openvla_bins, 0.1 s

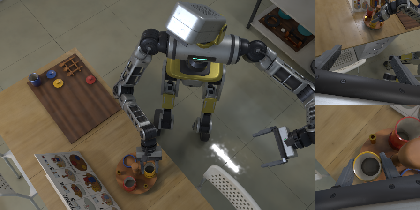R -36 300 1413, 2 88 48, -100 4 -4, 53. L 395 173 1180, -77 35 53, -14 -91 40, 110. Base. Camera 1511, 2 -43 -90

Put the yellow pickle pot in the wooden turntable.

128 129 130 128 128 128 99 128 128 128 128 128 128 255 128 128 128
